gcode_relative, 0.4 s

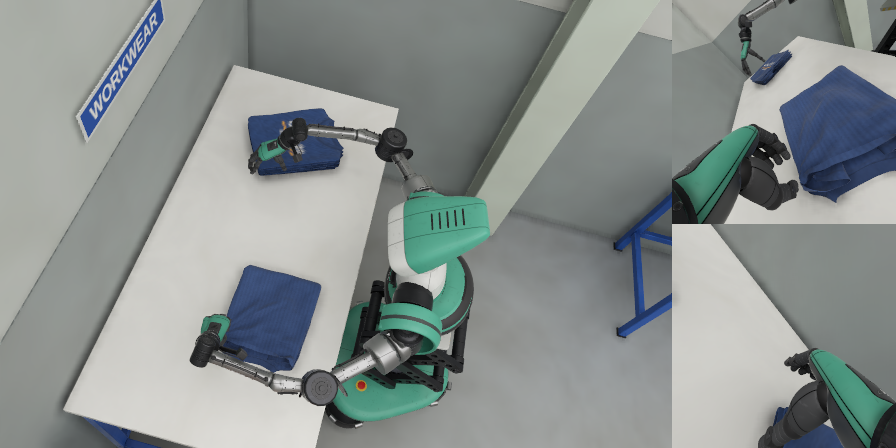R 645 -321 965, 0 0 -100, 92 39 0, 96, tips 15 -12 123, 21 106 124, 4 106 126, -13 107 122, -28 101 104. L 594 312 946, 0 -8 -100, -9 99 -8, 30, tips 15 -24 124, 21 -69 125, 4 -70 125, -13 -69 122, -27 -71 110. Base. Camera 314 867 2623, 2 -53 -85, -97 -23 12

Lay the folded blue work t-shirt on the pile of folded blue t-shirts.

T2 G91 G1 X0.0 Y0.0 Z0.0 A0.0 B0.0 C0.0 S30.1
M100 (base) -1.1 -82.9 0.1
